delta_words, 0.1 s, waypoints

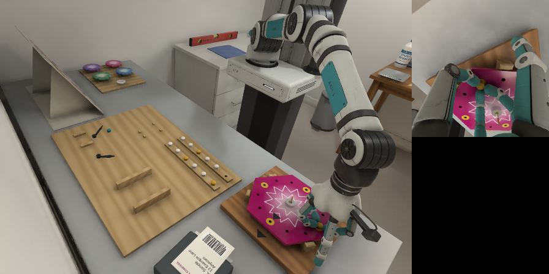R 328 527 360, 0 100 0, -78 0 63, 14, tips 0 -15 132, 89 -29 145, 9 12 132, -9 12 132, -90 -29 145. Base. Camera 1378, 5 60 80, 100 -8 0

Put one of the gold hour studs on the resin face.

R right 0 open 7t500496499i508497496m503504500r497504500l492497496 B500500500
